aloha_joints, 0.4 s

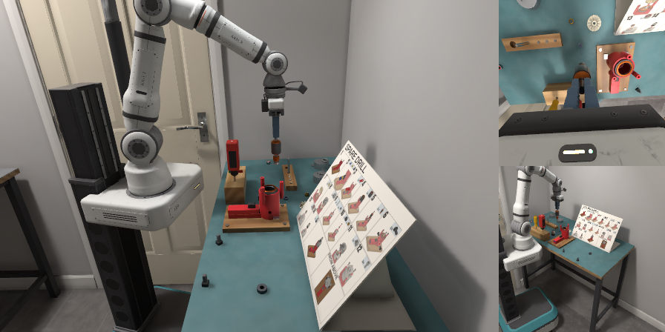R joints -23 10 113 0 57 8, 463 168 259, 0 1 -100, 25 -97 -1, 8. Torso joints 535. Camera 667 -790 564, -28 88 -39, 96 28 -5
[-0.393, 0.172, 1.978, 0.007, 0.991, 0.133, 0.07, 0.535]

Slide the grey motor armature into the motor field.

[-0.148, 0.114, 2.062, 0.000, 0.967, -0.107, 0.00, 0.535]
